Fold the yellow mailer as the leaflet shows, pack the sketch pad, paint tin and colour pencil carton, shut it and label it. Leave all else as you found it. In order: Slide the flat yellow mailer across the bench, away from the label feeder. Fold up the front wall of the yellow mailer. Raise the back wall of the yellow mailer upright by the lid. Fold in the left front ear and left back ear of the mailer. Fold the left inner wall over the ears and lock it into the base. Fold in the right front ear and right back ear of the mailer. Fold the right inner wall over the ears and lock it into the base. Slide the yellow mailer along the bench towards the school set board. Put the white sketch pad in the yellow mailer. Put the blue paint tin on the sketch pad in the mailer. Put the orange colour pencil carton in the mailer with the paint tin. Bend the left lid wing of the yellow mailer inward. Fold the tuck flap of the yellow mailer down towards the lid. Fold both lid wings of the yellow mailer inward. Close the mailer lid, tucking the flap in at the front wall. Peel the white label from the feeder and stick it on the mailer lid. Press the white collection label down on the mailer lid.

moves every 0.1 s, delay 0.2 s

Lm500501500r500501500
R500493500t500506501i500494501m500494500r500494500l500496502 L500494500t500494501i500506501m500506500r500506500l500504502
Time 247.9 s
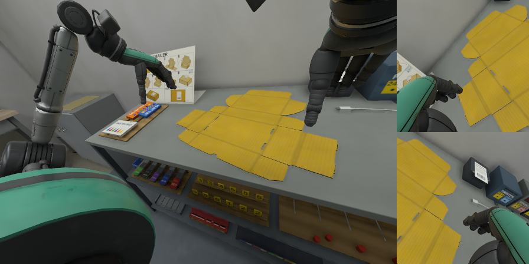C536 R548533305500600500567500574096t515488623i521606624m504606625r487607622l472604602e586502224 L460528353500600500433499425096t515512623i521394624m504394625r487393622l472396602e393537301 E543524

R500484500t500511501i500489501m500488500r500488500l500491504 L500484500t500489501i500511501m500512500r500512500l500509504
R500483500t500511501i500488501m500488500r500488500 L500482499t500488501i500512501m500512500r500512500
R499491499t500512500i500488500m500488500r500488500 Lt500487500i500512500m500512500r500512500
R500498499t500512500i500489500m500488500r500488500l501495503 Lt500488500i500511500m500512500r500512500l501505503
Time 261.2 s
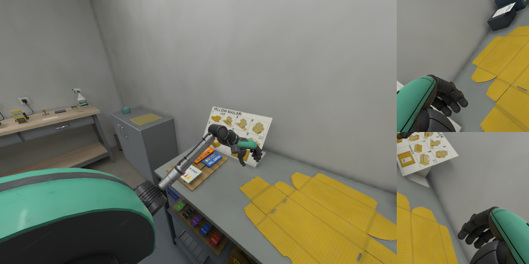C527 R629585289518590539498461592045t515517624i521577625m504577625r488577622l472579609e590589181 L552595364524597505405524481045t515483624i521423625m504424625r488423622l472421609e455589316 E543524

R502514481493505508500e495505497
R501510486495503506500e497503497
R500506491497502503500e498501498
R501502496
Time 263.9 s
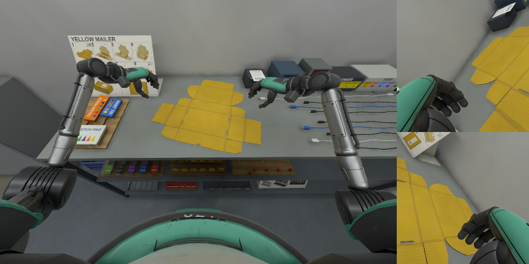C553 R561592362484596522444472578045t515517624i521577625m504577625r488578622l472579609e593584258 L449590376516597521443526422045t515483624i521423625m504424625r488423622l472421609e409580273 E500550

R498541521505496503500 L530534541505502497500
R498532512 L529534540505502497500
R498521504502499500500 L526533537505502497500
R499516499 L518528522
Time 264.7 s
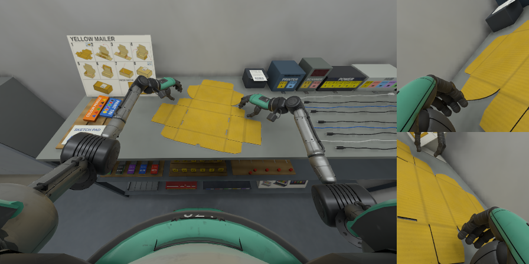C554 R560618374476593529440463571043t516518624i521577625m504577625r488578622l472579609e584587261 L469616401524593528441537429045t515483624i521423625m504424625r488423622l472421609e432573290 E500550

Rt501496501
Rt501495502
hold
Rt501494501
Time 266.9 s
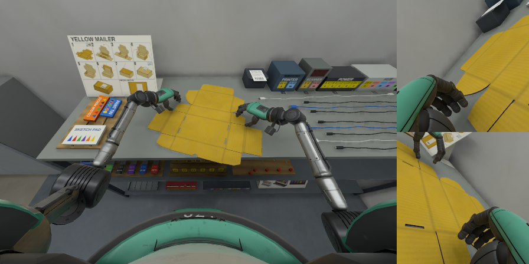C553 R553617357477593529440463571047t515514624i521577625m504577625r488578622l472579609e586592247 L467619384524593529441538429044t514483624i521423625m504424625r488423622l472421609e425586274 E500550

R486503467t504496500 L493504464t503506500
R487503469 L492504465
R490503479t504497501 L492504465
R495503491t504499501 L493504465
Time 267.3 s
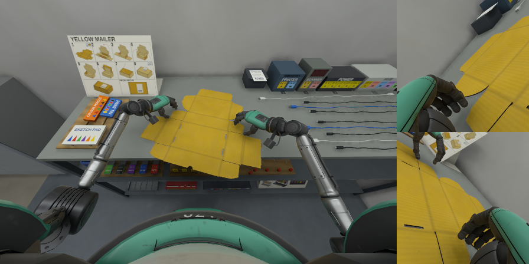C553 R548617344476593529440463571048t515513624i521577625m504577625r488577622l472579609e586594235 L463619371524593530441538429044t514483624i521423625m504424625r488423622l472421609e418591262 E500550

R501502502 L493504465
R505497507t504500500 L493504465t504505501
R506483507t502501500 L494504465t505505501
R504469505t499502500 L494504465499501500500
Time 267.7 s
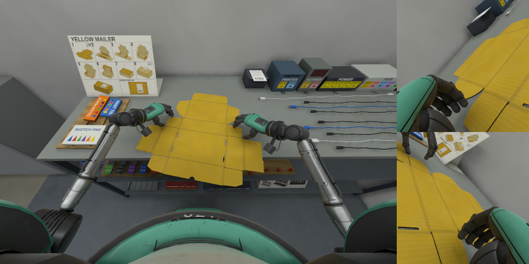C553 R547617341476593528440463571049t518513625i521577625m504577625r488577622l472579609e586594230 L460619357523593530441538429045t514484624i521423625m504424625r488423622l472421609e412593249 E500550

R502473502t497503500 L493503464e491498466
R500488500t497503500 L493503466t501508501
L495503477
L497503491
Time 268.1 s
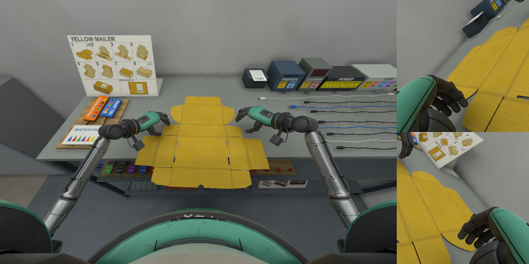C553 R548608343476593528440463571047t516515625i521577625m504577625r488577622l472579609e589592233 L457619343523593529441537429043t517482624i521423625m504424625r488423622l472421609e407592236 E500550

L496502502t500508500
L493497507t499508500
L492483506t497508500
L495469504t496505500
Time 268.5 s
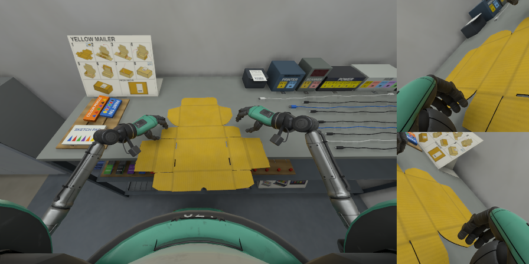C553 R548608343476593528440463571045t515516625i521577625m504577625r488578622l472579609e589592233 L455619340524593529441537429045t519484625i521423625m504424625r488423622l472421609e405592231 E500550

L498473501t498497500
Lt499494500
Lt500494500
hold
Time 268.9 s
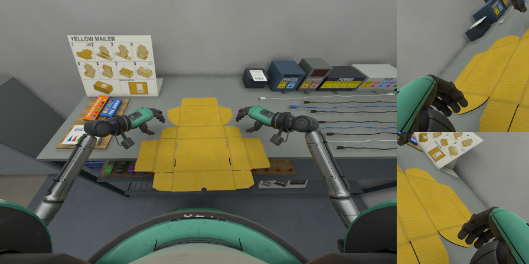C553 R548608343476593528440463571045t515516625i521577625m504577625r488578622l472579609e589592233 L453610342524593529441537429050t515488625i521423625m504424625r488423622l472421609e403590234 E500550

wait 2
B499500500
B491498501
B476495502
B460491503
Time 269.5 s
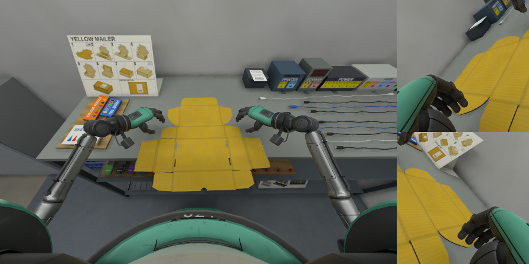C554 R548608343476593528440463571045t515516625i521577625m504577625r488578622l472579609e589592233 L453610342524593529441537429045t515484625i521423625m504424625r488423622l472421609e403590234 E500550

B451489503
B449489503
B455491503
B468493502
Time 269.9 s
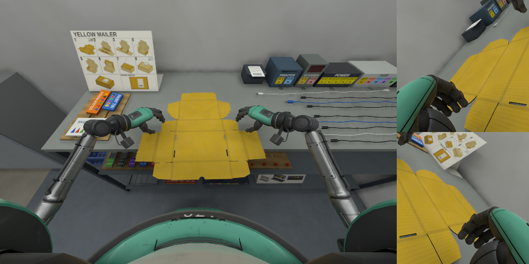C554 R548608342476593528440463571045t515516625i521577625m504577625r488578622l472579609e589592233 L453610342524593528441537429045t515484625i521423625m504424625r488423622l472421609e403590233 E500550

B486497501
hold
hold
L499501503
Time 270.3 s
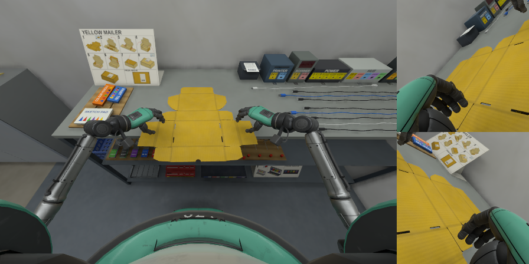C553 R548608343476593529440463571045t515516625i521577625m504577625r488577622l472579609e589592235 L453610342524593529441538429045t515484625i521423625m504424625r488423622l472421609e402590236 E500550

hold
hold
hold
hold
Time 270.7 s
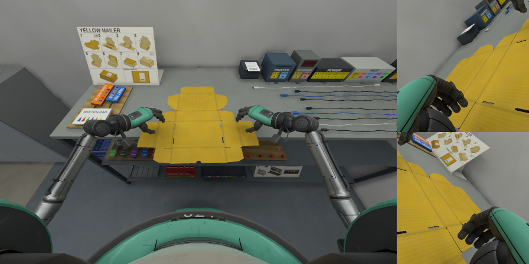C554 R548608342476593528440463571045t515516625i521577625m504577625r488578622l472579609e589592233 L453610342524593528441537429045t515484625i521423625m504424625r488423622l472421609e403590233 E500550

hold
hold
hold
R508502482502496510500 L524502502498510504500
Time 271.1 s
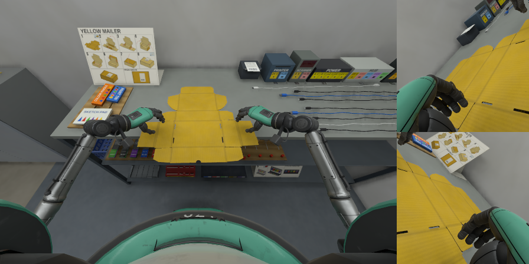C554 R548608343476593528440463571045t515516625i521577625m504577625r488578622l472579609e589592233 L453610342524593529441537429045t515484625i521423625m504424625r488423622l472421609e403590234 E500550

R516505466505492520500 L547505505496520509500
R523508458506490526500e490502457 L561507506495526512500
R523508458507490527500 L562507506494526512500
R520508458507489527500 L562507506494527511500
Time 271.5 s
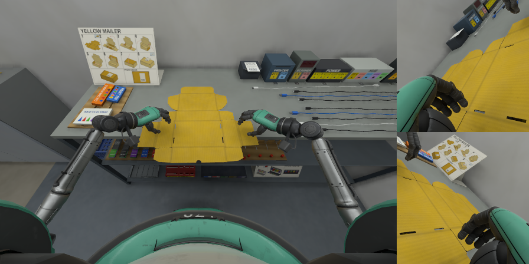C553 R550609336463588529441454566045t515516625i521577625m504577625r488578622l472579609e590592226 L462611343522595523430532436045t515484625i521423625m504424625r488423622l472421609e404590242 E500550

R515508457506489526500 L561506506494527511500
R501508457504490523500 L561506506495526511500
R486509457501491520500 L560506506495525510500
R471509457498490517500 L551508504496522508500
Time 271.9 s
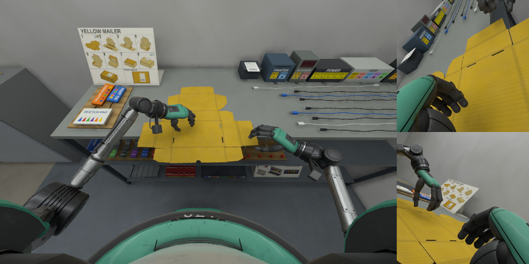C553 R557611320431566529454429553045t515516625i521577625m504577625r488578622l472579609e582594215 L487614344512599509407514465045t515484625i521423625m504424625r488423622l472421609e414588265 E500550

R462509457496490515500 L539509503497517506500
R456511460493491515500 L521511502499509504500
R453514465490491516500e488497483 L507512501
R450519472485491517500e495498490 L500514500
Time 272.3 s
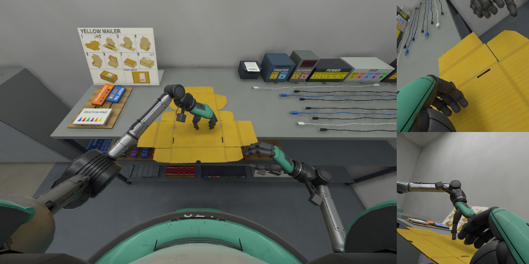C554 R546614302414547519467419549045t515516625i521577625m504577625r488578622l472579609e573594207 L507618345501600500400501495045t515484625i521423625m504424625r488423622l472421609e432581282 E500550

R449522477481492518500e498499497 L499514500
R449524481480493518500e494503503 L499512500
R451525487482493516500e493506511 Lt500498500
R455528504487495511500e493512525
